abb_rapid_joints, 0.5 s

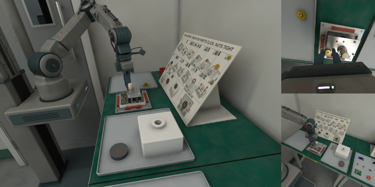R joints -53 56 -88 128 63 68 97, 433 -66 73, 0 -1 -100, 24 -97 1, 26. Torso joints 448. Base. Camera 447 -750 376, 6 88 -47, 99 -11 -9
MoveAbsJ [-53.4,56.0,-87.7,127.7,62.9,68.0,97.5], vmax, fine, tool0;
g_MoveTo 25.6;
Set_torso [448.3];
Set_base [0.0,0.0,0.0];

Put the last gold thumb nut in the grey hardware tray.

MoveAbsJ [-53.3,57.6,-88.5,127.8,64.0,69.4,102.3], vmax, fine, tool0;
g_MoveTo 0.0;
Set_base [0.0,-0.1,0.0];
